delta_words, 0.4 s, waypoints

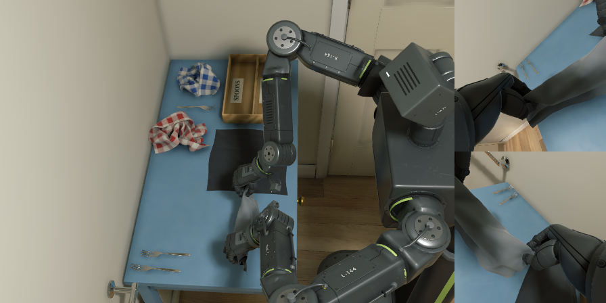R -46 1274 815, 2 100 0, -100 2 9, 0, tips 14 35 103, 19 47 106, 3 46 105, -11 40 102, -24 42 92. L -65 1274 634, 2 100 0, 100 -2 -8, 0, tips 14 -38 102, 18 -50 105, 3 -51 104, -11 -47 103, -23 -48 92. Base. Camera 2154, -6 79 60, 100 8 0

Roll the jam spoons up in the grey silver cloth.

R left 50 down 2 away 4 tipaway 0t500514494i498489496m500496498r500501500l500500500 L left 51 down 2 away 4 tipaway 0 close 1t500491496i499509497m500502499r500500500l500500500 B500500500
